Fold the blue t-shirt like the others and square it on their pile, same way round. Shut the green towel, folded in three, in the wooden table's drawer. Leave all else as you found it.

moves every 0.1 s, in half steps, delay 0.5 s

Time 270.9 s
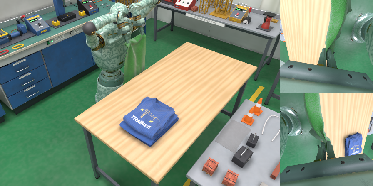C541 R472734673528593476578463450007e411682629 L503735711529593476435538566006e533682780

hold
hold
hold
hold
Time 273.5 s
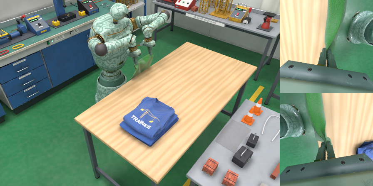C541 R491778655515598488582481445007e431717612 L523778694515598488432519571005e553717761

R547532461498500496500 L547532461496500497500
R551528459 L549528460496500497500
R551524456495500496500 L552524458495500496500
R553522455495502496500 L553522455495500496500
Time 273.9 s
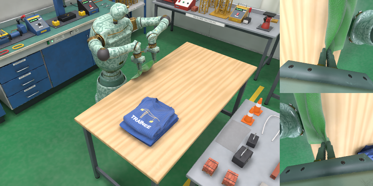C541 R500787648513598489582483446007e435725611 L531787687513599489431517571005e555726757

R553518455496500493500 L553518455494500494500
R555512454496500493500 L555512454494500494500
R555506454493500492500 L555506454493500492500
R555504454493500490500 L555504454493500490500
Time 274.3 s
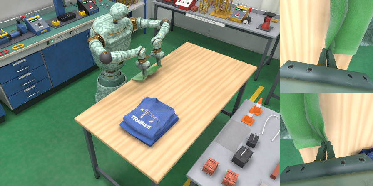C541 R510794640515598488582481446007e439732612 L542794678515598488432519571005e554732753

R555502454492500489500 L555502454492500489500
R557500453489500488500 L556500452489500488500
R555500454488500486500 L557500453488500486500
R552498458487500484500 L551498456487500484500
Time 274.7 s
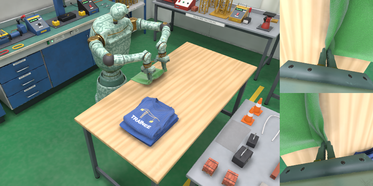C541 R522798630518597485581477446007e444737615 L553798668518597485432523570005e553737747

R546496464490500485500 L544498460488500486500
R533496473492502489500 L532496471490500490500
R521496484493500492500 L520496482492500493500
R511496494 L509494491495500496500
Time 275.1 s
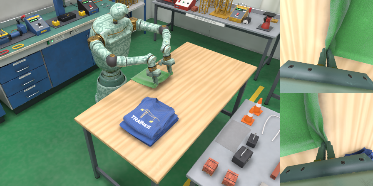C541 R535799618526594478579466448007e449740618 L567800657526594479435534568005e550741741

R502496499498500496500
hold
hold
R500498500
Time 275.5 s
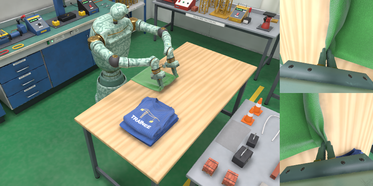C541 R542799613532591473576458450007e453743621 L574800651533591473438542566006e548743738

hold
hold
hold
hold
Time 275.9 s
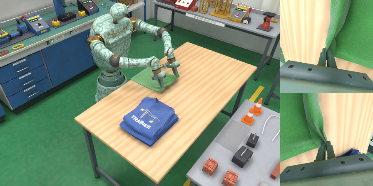C541 R543799612534590472575456451007e452743620 L574799650534590472438543565006e548743738

hold
hold
hold
hold
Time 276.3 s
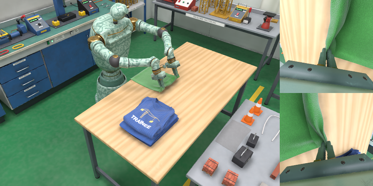C541 R543799612534590472575456451007e452743620 L574799650534590472438543565006e548743738

hold
hold
hold
hold
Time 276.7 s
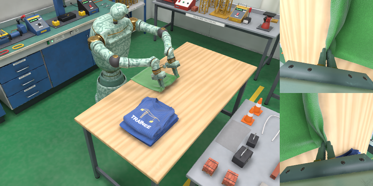C541 R543799612534590472575456451007e452743620 L574799650534590472438543565006e548743738

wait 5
B502500500
B504500500
B506500500
B508500500
B511500500
B512499500
B514499500
B515500500
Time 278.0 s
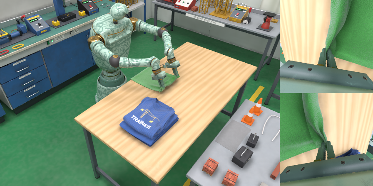C541 R544799611534590472575456451007e454743620 L575799650534590472438543565006e549743737

B516500500
B517500500
B518499500
B518499500
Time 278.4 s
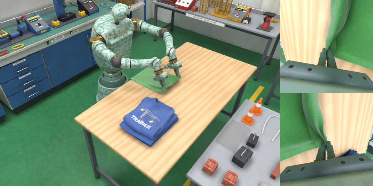C541 R547799608534590472575456451007e457743616 L579799647534590472438543565006e553743733

B518500500
B518500500
B518500500
B518499500
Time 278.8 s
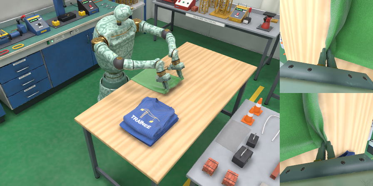C541 R553799604534590472575456451007e463743612 L584799642534590472438543565006e558743729

B517499499
B516500500
B514500500
B513500500
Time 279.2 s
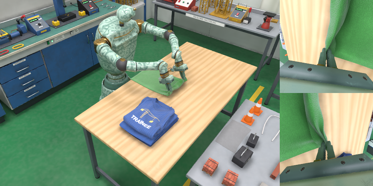C541 R559799599534590472575456451007e469743607 L590799637534590472438543565006e564743724

B511500500
B509500500
B507499500
B505500500
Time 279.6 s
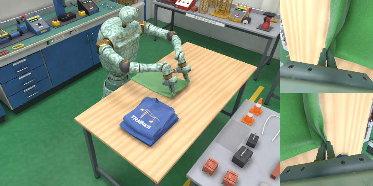C541 R564799594534590472575456451007e474743602 L595799632534590472438543566006e569743719

hold
B501500500
hold
hold
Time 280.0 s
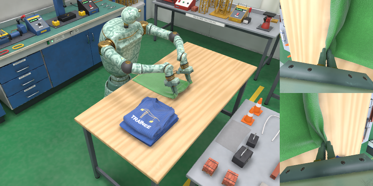C541 R568799591534590472575456451007e477743600 L599799630534590472438543566006e572743717

hold
hold
hold
hold
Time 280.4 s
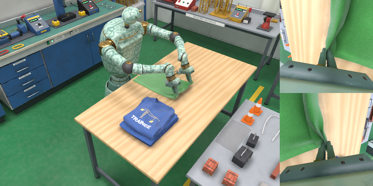C541 R568799591534590472575456451007e478743599 L600799629534590472438543565006e573743716

R495496503 L497496504
R492492507 L495492507500498500500
R486486512501502502500 L489486513
R481482515503502501500 L483482518501498502500
R476482520504502503500 L478480523502498504500
R474484523505502504500 L475482525503498505500
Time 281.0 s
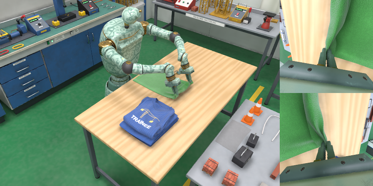C541 R568799591534590472575456451007e477743599 L600799629534590472438543565006e573743717

R470486525505502504500 L473486526504498507500
R469488526505502504500 L470490528504498507500
R467492527506502506500 L469490531505498509500
R468494529508502507500 L469492531507498510500
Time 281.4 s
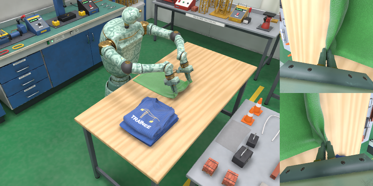C541 R565796593533590473575458450007e475740597 L597797632533590473437543565006e575741720

R468494529509500509500 L471494530507498510500
R467496527508500511500 L468498529507498510500
R467502527508502511500 L467502532508498511500
R465508528511502512500 L467508532509498513500
